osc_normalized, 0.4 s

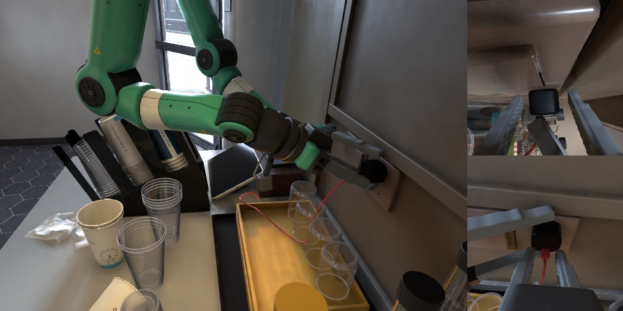R 318 -255 254, 88 0 -48, 0 -100 0, 26. L 348 -247 262, 48 -88 0, 0 0 100, 58. Base. Camera 39 -666 520, 12 88 -46, 99 -13 2

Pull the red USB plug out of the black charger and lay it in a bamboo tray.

[-0.002, 0.003, 0.000, 0.000, 0.000, 0.000, 0.94, -0.002, -0.001, 0.000, 0.000, 0.000, 0.000, 0.49, 0.000, 0.000, 0.000]
